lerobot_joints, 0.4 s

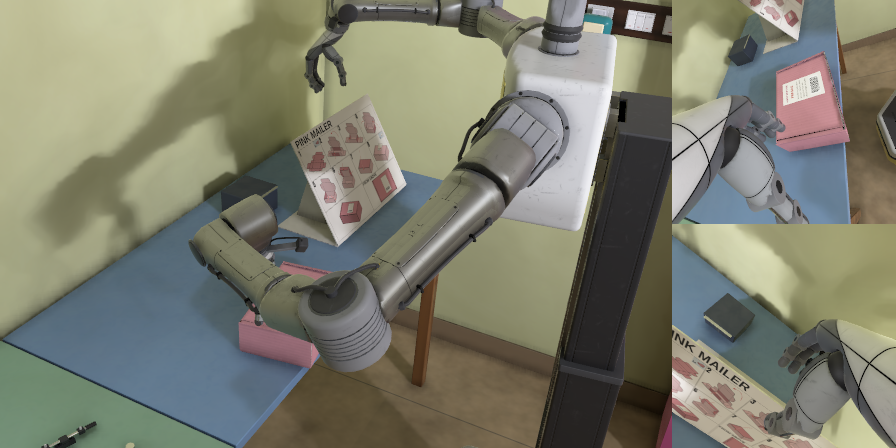R joints 52 76 -47 90 79 -78 31, 648 -512 354, -36 4 -93, 93 -10 -36, 61, tips 12 12 134, 25 89 136, 6 90 135, -12 90 131. L joints 29 65 -41 104 -97 61 146, 493 265 202, -7 15 -99, -40 90 16, 104, tips 9 10 133, 25 -112 135, 7 -113 135, -11 -113 131. Torso joints 896. Base. Camera 9 1306 1051, 27 -82 -51, -94 -33 3
{"right_j1.pos": 51.8, "right_j2.pos": 75.9, "right_j3.pos": -47.4, "right_j4.pos": 90.1, "right_j5.pos": 78.7, "right_j6.pos": -77.5, "right_j7.pos": 31.3, "right_grip.pos": 59, "right_thumb_x.pos": 12.3, "right_thumb_y.pos": 12.4, "right_thumb_z.pos": 133.9, "right_index_x.pos": 24.6, "right_index_y.pos": 89.3, "right_index_z.pos": 135.6, "right_middle_x.pos": 6.3, "right_middle_y.pos": 89.7, "right_middle_z.pos": 135.3, "right_ring_x.pos": -11.7, "right_ring_y.pos": 90.1, "right_ring_z.pos": 131.3, "left_j1.pos": 28.6, "left_j2.pos": 65.4, "left_j3.pos": -40.6, "left_j4.pos": 104.1, "left_j5.pos": -97.0, "left_j6.pos": 60.5, "left_j7.pos": 146.4, "left_grip.pos": 100, "left_thumb_x.pos": 8.7, "left_thumb_y.pos": 10.1, "left_thumb_z.pos": 133.0, "left_index_x.pos": 24.9, "left_index_y.pos": -111.9, "left_index_z.pos": 135.0, "left_middle_x.pos": 6.6, "left_middle_y.pos": -113.2, "left_middle_z.pos": 134.9, "left_ring_x.pos": -11.3, "left_ring_y.pos": -113.4, "left_ring_z.pos": 131.3, "t1.pos": 896.2, "forward.pos": 0.0, "left.pos": 0.0, "turn_left.pos": 0.0}

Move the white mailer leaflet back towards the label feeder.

{"right_j1.pos": 43.6, "right_j2.pos": 88.3, "right_j3.pos": -44.6, "right_j4.pos": 112.0, "right_j5.pos": 79.0, "right_j6.pos": -68.8, "right_j7.pos": 40.2, "right_grip.pos": 90, "right_thumb_x.pos": 9.2, "right_thumb_y.pos": -5.2, "right_thumb_z.pos": 133.9, "right_index_x.pos": 24.6, "right_index_y.pos": 106.8, "right_index_z.pos": 135.7, "right_middle_x.pos": 6.3, "right_middle_y.pos": 106.9, "right_middle_z.pos": 135.4, "right_ring_x.pos": -11.7, "right_ring_y.pos": 107.8, "right_ring_z.pos": 131.3, "left_j1.pos": 28.7, "left_j2.pos": 65.3, "left_j3.pos": -40.7, "left_j4.pos": 103.9, "left_j5.pos": -96.9, "left_j6.pos": 60.6, "left_j7.pos": 146.4, "left_grip.pos": 100, "left_thumb_x.pos": 8.8, "left_thumb_y.pos": 10.2, "left_thumb_z.pos": 133.3, "left_index_x.pos": 24.9, "left_index_y.pos": -112.8, "left_index_z.pos": 135.0, "left_middle_x.pos": 6.6, "left_middle_y.pos": -113.2, "left_middle_z.pos": 134.9, "left_ring_x.pos": -11.3, "left_ring_y.pos": -113.7, "left_ring_z.pos": 131.2, "t1.pos": 895.6, "forward.pos": -0.1, "left.pos": 0.0, "turn_left.pos": 0.0}
